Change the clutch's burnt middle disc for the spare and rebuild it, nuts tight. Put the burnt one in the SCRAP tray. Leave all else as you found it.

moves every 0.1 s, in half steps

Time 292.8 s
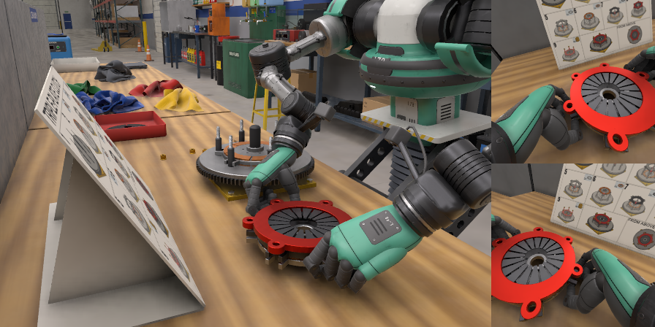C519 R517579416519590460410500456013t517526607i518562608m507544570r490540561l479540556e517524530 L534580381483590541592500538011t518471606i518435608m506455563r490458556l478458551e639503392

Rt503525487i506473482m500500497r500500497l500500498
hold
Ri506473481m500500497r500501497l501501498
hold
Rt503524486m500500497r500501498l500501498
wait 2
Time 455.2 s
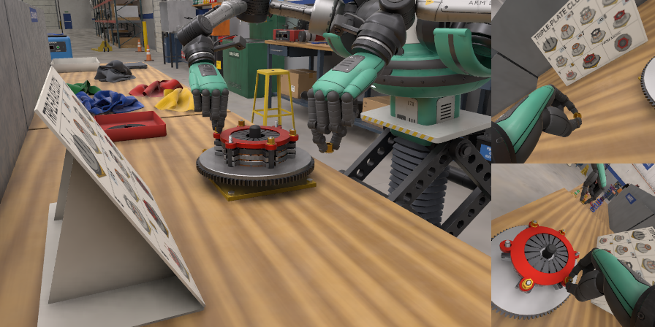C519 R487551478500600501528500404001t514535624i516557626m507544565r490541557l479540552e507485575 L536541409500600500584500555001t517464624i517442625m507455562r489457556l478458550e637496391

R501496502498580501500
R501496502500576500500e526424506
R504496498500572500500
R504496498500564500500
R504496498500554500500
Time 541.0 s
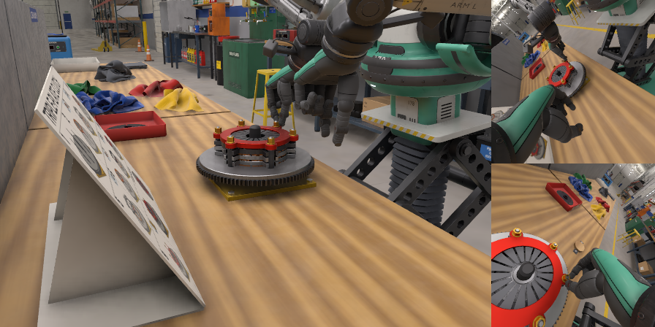C519 R522551494500600500446500584000t517539624i516555624m506545563r490543556l478542551e512474546 L536537409500600499523499403018t515476624i515430625m506457574r490460566l478461560e620496390

hold
Rt500514495
hold
Rt500510496i502491497m500500501r500500501
Rt501497499i500501499m500500502r500500503l500499501
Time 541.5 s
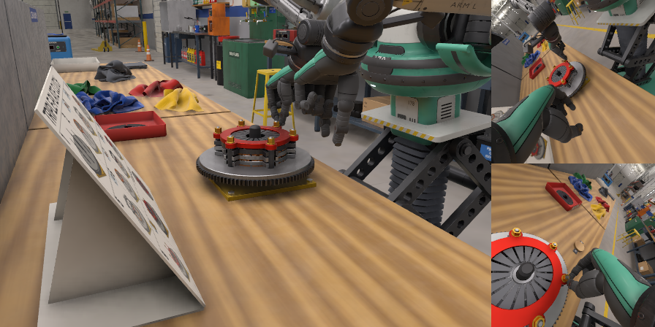C519 R522551494500600500447500585000t514542623i516555624m506545563r490543557l478542551e512474546 L536537409500600499523499403018t515476624i515430625m506457574r490460566l478461560e620496390

Rt501486501i499512501m500499506r500498507l501498505
Rt501483501i499514501m500499510r500498508l501498508
Rt502484501i499514501r500498506
Rt500492501i499506501r500499503
Rt500498500m500500502r500500502l500500501
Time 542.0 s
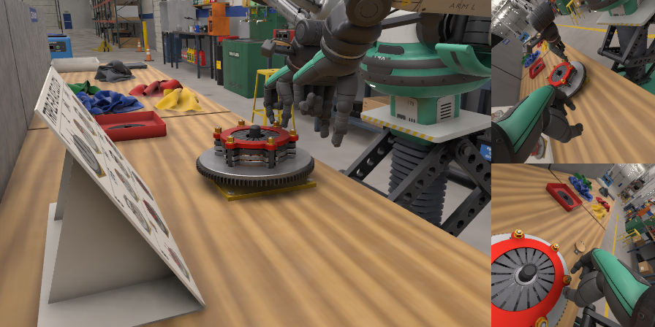C519 R521551493500600500447500585020t515523624i515571626m506544574r490540565l479539559e512474546 L536537409500600500523500403018t515476624i515430625m506457574r490460566l478461560e620496390

Ri500499500r500500501
R500488500t500501500e506486499
R497470499e515462503
R489454509500490500500e519446522
R476446527500472500500e514450550
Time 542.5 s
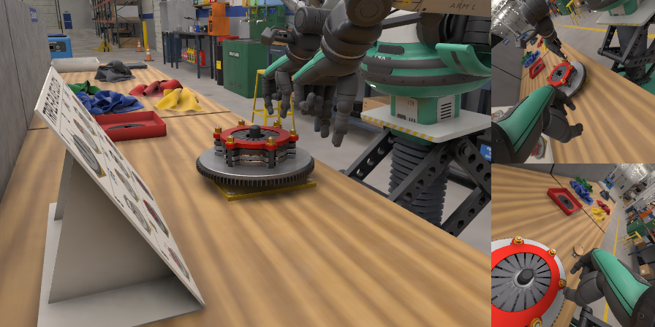C519 R519544494500600500442500582018t515524624i515570625m506543574r490540566l479539559e514467547 L536537409500600500523500403018t515476624i515430625m506457574r490460566l478461560e620496390

R459456550499450498500e504464589
R442476569497432499500e499482626
R433490581498420501500e503502651
R432494583499418503500e516520669
R434494582499418503500e535540679
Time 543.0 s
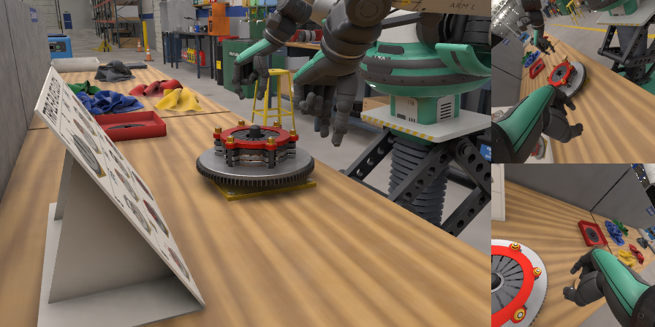C519 R503539513501600500404501529018t515524624i515570625m506543574r490540566l479539559e516464582 L536537409500600500523500403018t515476624i515430625m506457574r490460566l478461560e620496390

R433494581501418502500e554566685
R435492577499420503500e569600670
R439494575498424501500e578624645
R443496570500432500500
R446496564501440502500
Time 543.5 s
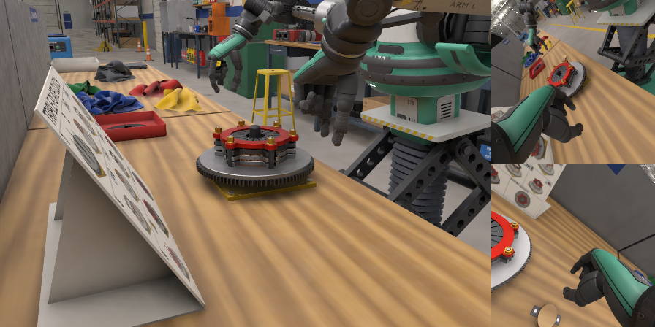C519 R487538532501600500408501462018t515524624i515570625m506543574r490540566l479539559e533488622 L536537409500600499523500403018t515476624i515430625m506457574r490460566l478461560e620496390

R456496552499448503500
R464496543499456503500
R471498534499464503500
R478498526498474501500
R486498517500484500500
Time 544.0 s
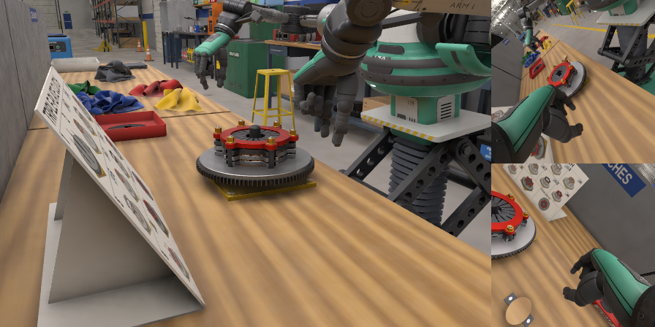C519 R478537542500600500425500433018t515524624i515570625m506543574r490540566l479539559e542498629 L536537409500600500523500403018t515476624i515430625m506457574r490460566l478461560e620496390

hold
hold
hold
hold
hold
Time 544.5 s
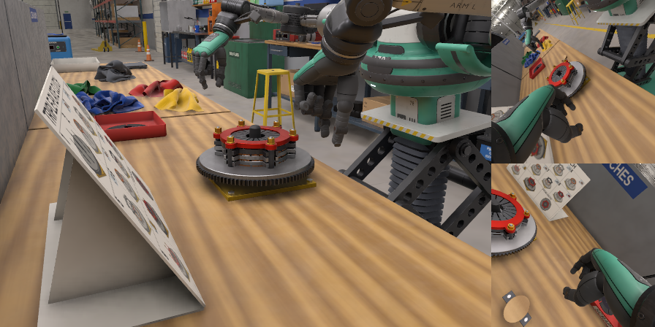C519 R478537542500600500427500432018t515524624i515570625m506543574r490540566l479539559e542498629 L536537409500600499523499403018t515476624i515430625m506457574r490460566l478461560e620496390

hold
hold
hold
hold
hold
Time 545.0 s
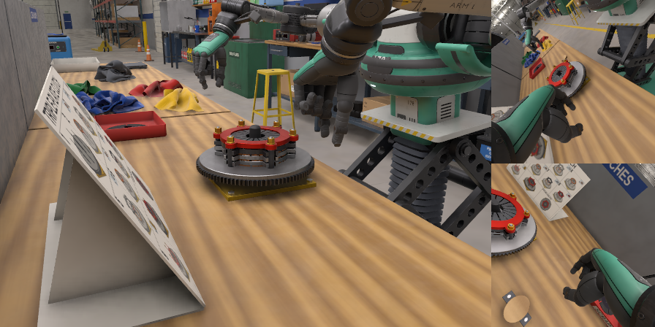C519 R478537542500600500427500432018t515524624i515570625m506543574r490540566l479539559e542498629 L536537409500600499523499403018t515476624i515430625m506457574r490460566l478461560e620496390

done
